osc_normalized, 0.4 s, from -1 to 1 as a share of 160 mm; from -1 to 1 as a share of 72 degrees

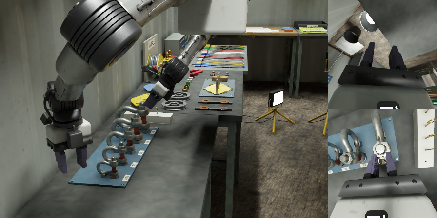R 265 -280 130, 62 -4 -78, -7 -100 0, 20. L 316 366 170, 0 0 -100, -72 -70 1, 38. Base. Camera -77 1221 597, 18 -94 -31, -98 -18 -2

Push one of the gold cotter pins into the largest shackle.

[0.018, 0.002, 0.003, 0.000, 0.000, 0.000, 0.27, 0.000, 0.000, 0.000, 0.000, 0.000, 0.000, 0.18, 0.000, 0.000, 0.000]
